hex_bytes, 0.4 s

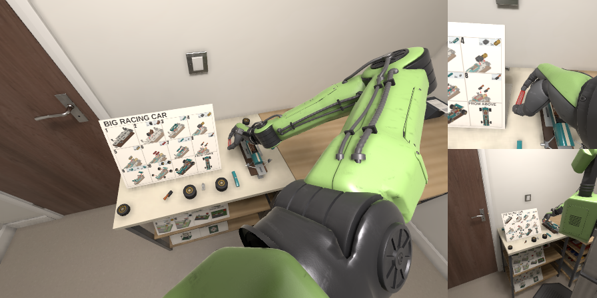R 27 533 451, -50 87 1, 2 0 100, 25, tips 17 20 125, 15 74 126, 7 45 63, -10 43 56. Base. Head -38 52. Camera 675, 0 79 61, 100 0 0

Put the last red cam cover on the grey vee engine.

661ABA7AF8D97FE6BEE55800800800800800800800800800800800800800800800800800
